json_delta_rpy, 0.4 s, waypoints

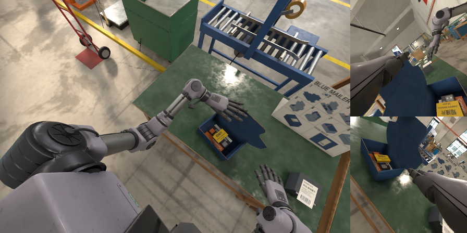R 435 -285 981, 0 0 -100, 90 44 0, 29, tips 55 104 75, 30 143 97, 5 154 102, -20 144 97, -44 122 85. L 553 57 1053, 17 -55 -82, -25 78 -58, 28, tips 56 -104 74, 30 -140 101, 5 -154 102, -20 -148 94, -46 -127 78. Base. Camera 199 41 1697, 25 27 -93, 73 -68 0

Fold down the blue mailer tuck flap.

{"right": {"position": {"x": -2.3, "y": 0.0, "z": -0.6}, "rotation": {"roll": 0.0, "pitch": 0.1, "yaw": 0.0}, "thumb": {"thumb_x": -0.3, "thumb_y": 0.1, "thumb_z": 0.0}, "index": {"index_x": 0.0, "index_y": -0.3, "index_z": 0.5}, "middle": {"middle_x": 0.0, "middle_y": 0.0, "middle_z": -0.1}, "ring": {"ring_x": -0.1, "ring_y": 0.0, "ring_z": -0.1}, "little": {"little_x": 0.2, "little_y": 0.1, "little_z": 0.0}}, "left": {"position": {"x": -47.1, "y": 4.3, "z": -50.8}, "rotation": {"roll": 0.6, "pitch": 2.7, "yaw": 0.2}, "grip": 0.28, "thumb": {"thumb_x": -0.4, "thumb_y": 0.3, "thumb_z": 0.6}, "index": {"index_x": 0.0, "index_y": -2.9, "index_z": -3.9}, "middle": {"middle_x": 0.0, "middle_y": -0.1, "middle_z": -0.1}, "ring": {"ring_x": 0.9, "ring_y": 4.0, "ring_z": 4.7}, "little": {"little_x": 1.4, "little_y": 5.5, "little_z": 7.1}}, "base": {"forward": 0.0, "left": -0.2, "turn_left": 0.0}}
